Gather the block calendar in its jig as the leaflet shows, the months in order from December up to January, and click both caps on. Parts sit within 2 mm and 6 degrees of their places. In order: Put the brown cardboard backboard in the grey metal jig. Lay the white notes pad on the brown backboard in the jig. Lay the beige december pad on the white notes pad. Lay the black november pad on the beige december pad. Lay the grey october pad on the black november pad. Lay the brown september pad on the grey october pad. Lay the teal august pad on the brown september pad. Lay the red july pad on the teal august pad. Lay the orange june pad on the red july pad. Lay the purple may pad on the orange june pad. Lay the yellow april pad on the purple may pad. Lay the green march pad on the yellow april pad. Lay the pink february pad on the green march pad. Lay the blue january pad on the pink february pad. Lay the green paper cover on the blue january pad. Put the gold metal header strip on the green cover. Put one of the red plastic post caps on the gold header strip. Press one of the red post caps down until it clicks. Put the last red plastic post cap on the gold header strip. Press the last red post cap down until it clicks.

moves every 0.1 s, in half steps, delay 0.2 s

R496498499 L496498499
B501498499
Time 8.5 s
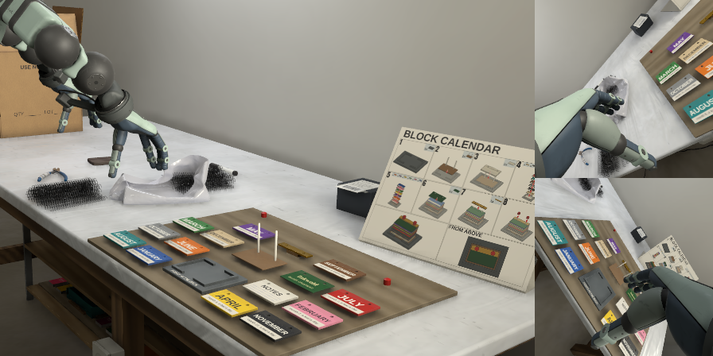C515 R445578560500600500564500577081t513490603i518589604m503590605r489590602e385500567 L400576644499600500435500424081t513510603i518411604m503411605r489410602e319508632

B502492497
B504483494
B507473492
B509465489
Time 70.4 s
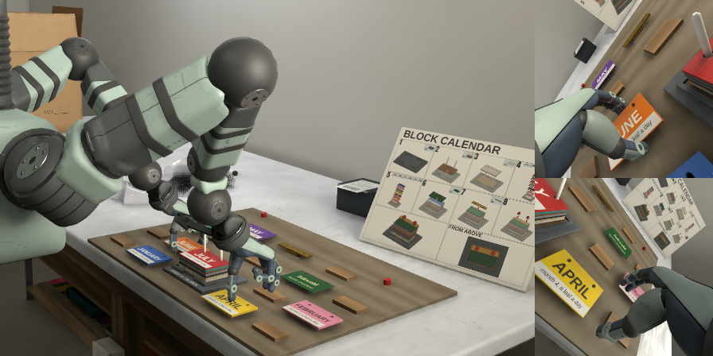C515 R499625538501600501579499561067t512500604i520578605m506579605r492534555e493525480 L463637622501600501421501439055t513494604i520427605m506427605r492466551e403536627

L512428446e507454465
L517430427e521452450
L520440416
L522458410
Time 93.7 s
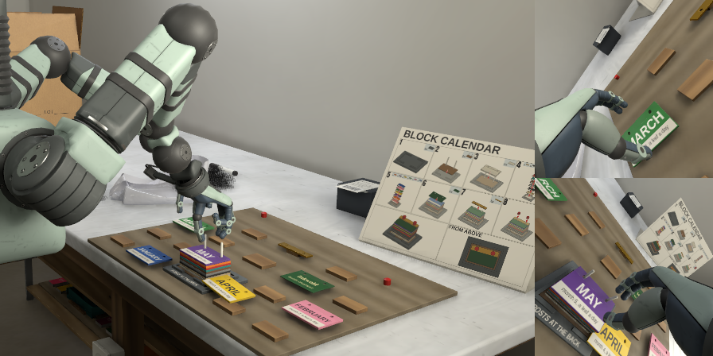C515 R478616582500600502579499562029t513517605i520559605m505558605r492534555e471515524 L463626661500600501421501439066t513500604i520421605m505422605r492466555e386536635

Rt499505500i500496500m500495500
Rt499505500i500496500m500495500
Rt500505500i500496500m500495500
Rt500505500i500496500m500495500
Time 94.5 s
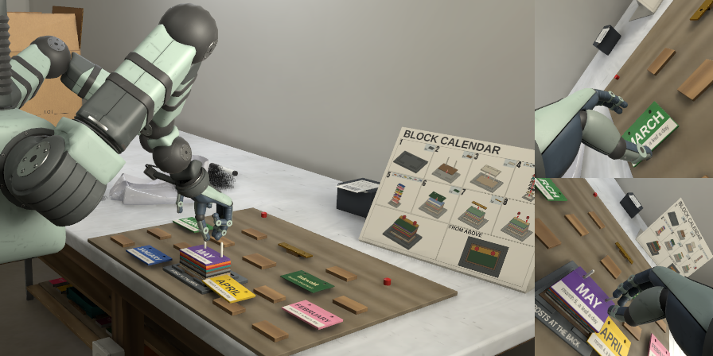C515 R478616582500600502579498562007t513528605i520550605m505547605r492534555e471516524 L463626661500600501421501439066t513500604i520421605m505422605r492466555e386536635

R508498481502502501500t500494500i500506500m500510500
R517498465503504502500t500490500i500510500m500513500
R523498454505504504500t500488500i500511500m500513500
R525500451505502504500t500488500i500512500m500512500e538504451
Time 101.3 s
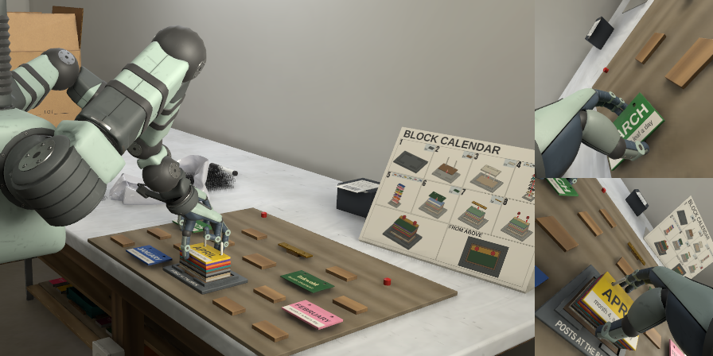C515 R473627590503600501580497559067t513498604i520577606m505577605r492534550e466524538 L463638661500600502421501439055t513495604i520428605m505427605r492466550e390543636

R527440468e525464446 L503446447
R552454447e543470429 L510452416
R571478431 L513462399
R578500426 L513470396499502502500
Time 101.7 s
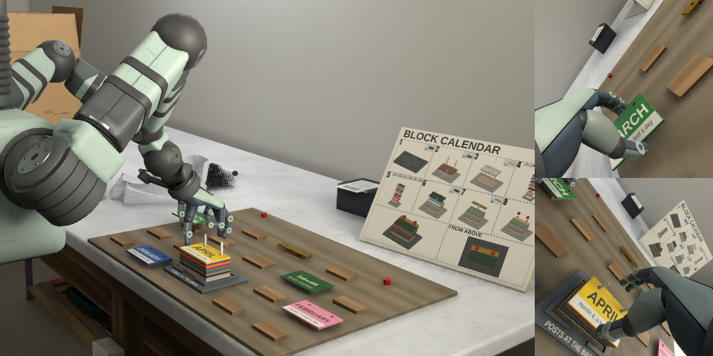C515 R476618587503600501580497559067t513500605i520579606m505579605r492534555e467518531 L464630656500600502421501439055t513494604i520428605m505427605r492465549e388537635

R578514426500498503500 L512472397
R578518426 L510472396
R576520425 L510472396e544474460
R575520427500498500500 L510472396e544476456
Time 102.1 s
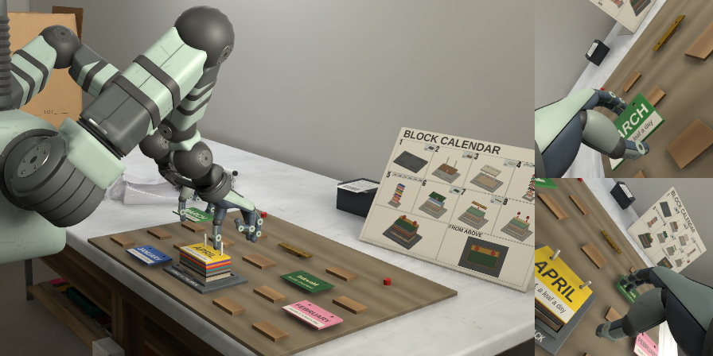C515 R492616573502600501580497560066t513500605i520579606m505579605r492534555e479516514 L466623635500600501420501440054t513494604i520428605m505427605r492465549e393529629

R577522428 L509476395
R575522430499498502500 L510480396
R573520430 L510486396
R569518435e524538414 L510494403
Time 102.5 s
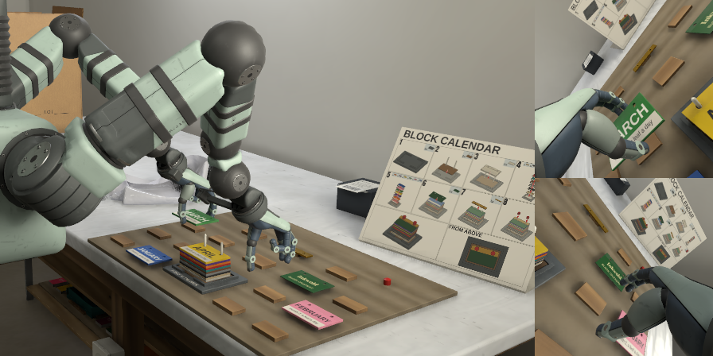C515 R508621558502600501580498560066t513500605i520579606m505579605r492534555e490521495 L469618613500600501420501440054t513494604i520428605m505427605r492465549e402523619

R553514448e516534434 L505498425
R536510464500498500500e509522456 L502498448
R515502487 L500498477
hold
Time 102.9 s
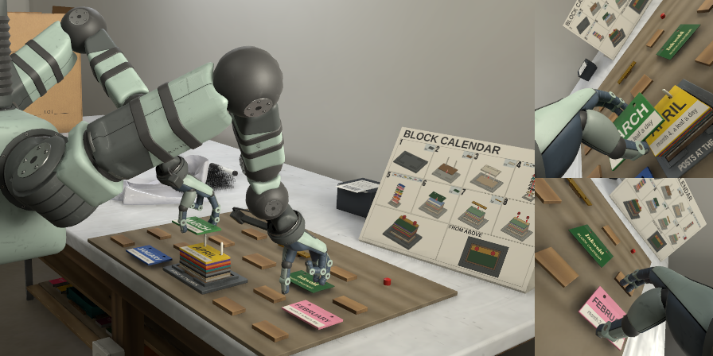C515 R523625544501600501580499561066t513500605i520579606m505579605r492534555e495528478 L471616594500600501420501440054t513494604i520428605m505427605r492465549e412520606

R497498500
L497500500
hold
hold
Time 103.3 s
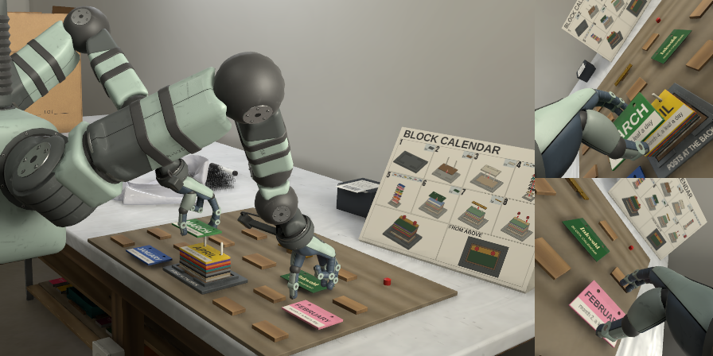C515 R525626542501600500579499562066t513500605i520579606m505579605r492534555e495529476 L471616591500600501420501440054t513494604i520428605m505427605r492465549e414520604

R496498502
L496500502
hold
hold
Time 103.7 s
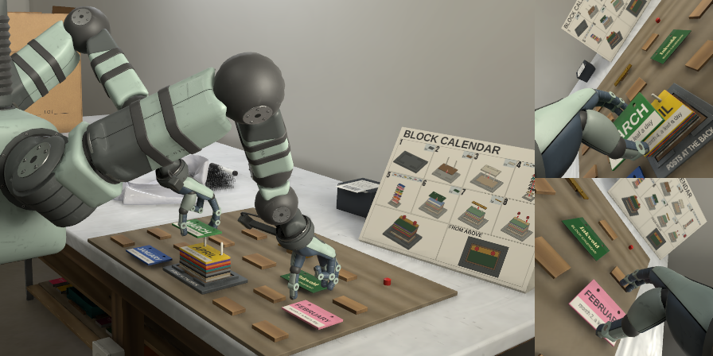C515 R525626542501600501579499561066t513500605i520579606m505579605r492534555e495529476 L471616591500600501420500440054t513494604i520428605m505427605r492465549e414520603

hold
R498522499501502498500 L510500487503498500500
R500546497 L523504474
R501552496503500500500 L523508470502500501500
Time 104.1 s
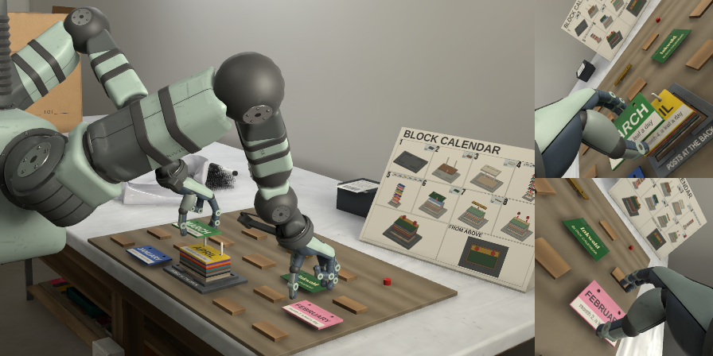C515 R525626542501600501579499561066t513500605i520579606m505579605r492534555e495529476 L471616591500600501420501440054t513494604i520428605m505427605r492465549e414520604

R501540498t500502500i500499500m501498500 L517508478
R497524500t500505500i500496500m501495500 L507508488
R496512502 L498508496
R496504502t500505500i500496500m500495500 L496510502
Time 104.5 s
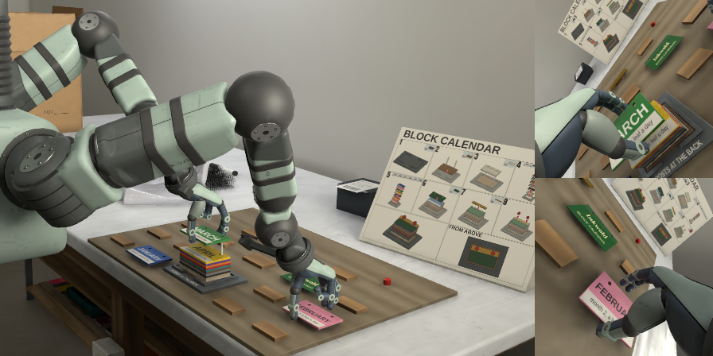C515 R526636542501600502579498561065t513501605i520578605m505578605r492534555e498535478 L476618585499600502420501440054t513494604i520428605m505427605r492465549e419521598

Rt500505500i500496500m500495500 L497514500
Rt500505500i500496500m500495500 L498518499
Rt500499500i500496500m499500500 L498522499
Rt500504500i499499500m500499500 L497522500
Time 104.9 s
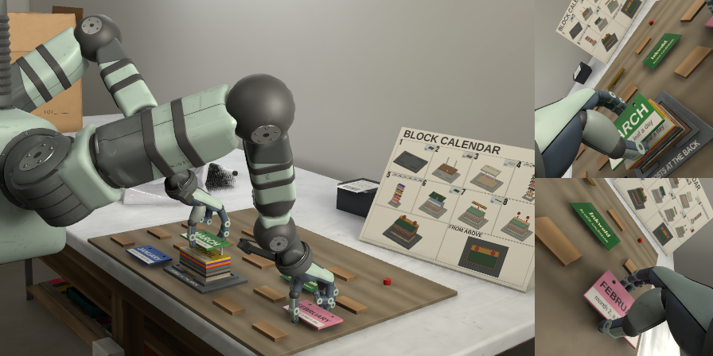C515 R526637542502600502579497561056t513505604i520574605m506573605r492534555e499536478 L476620585499600502420501440054t513494604i520428605m505427605r492465549e420523597

Rt500508500i499498500m500497500r500500498 L496520502t500494500i500503500
Ri499499500 L494516501t500498500i500501500m500501500
Ri500498500m500496500r500500497 L494508501t500501500i500499500m500499500
Ri500497500 L494502501
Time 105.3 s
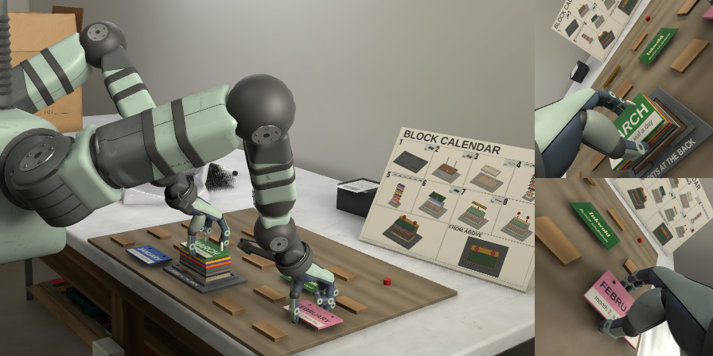C515 R526637542502600502579497561055t513506604i520573605m505573605r492534554e499536478 L476626585499600502420501440055t513495604i520428605m505427605r492465549e423526597

Rr500500498 Lt500501500i500499500m500499500
Rr500500498 L497500500t500501500i500499500m500499500
Lt500503500i500497500m500497500
Lt500505500i500495500m500495500r500501502
Rr500501499 Lt500504500m500496500r500501504
Lt500502500r500501505
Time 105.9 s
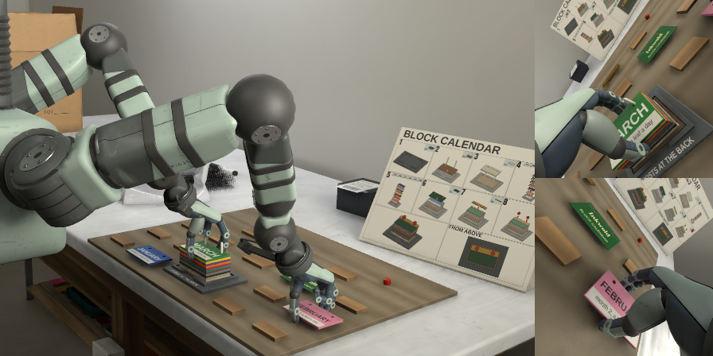C515 R526637542502600502579497561055t513506605i520573605m505573605r492534551e499536478 L476626585499600502420501440059t513497604i520425605m505425605r492465549e423527597

R497490500 L497490500r500500504
R493468502 L497466500r500500503e485486506
R482450514 L487446507e470470515
R456446534 L461446528e454464533
